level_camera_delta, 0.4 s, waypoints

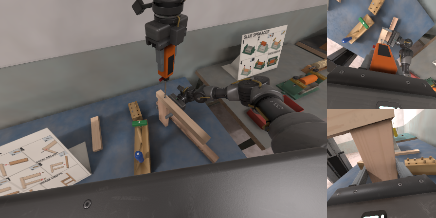R -4 527 340, -79 -1 -61, -61 0 79, 70. L 9 230 335, 0 100 -1, 69 0 72, 42. Base. Camera 658, 0 83 56, 100 0 0

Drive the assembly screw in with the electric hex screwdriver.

R500502500499499499490 L500502499501501500490 B500500500
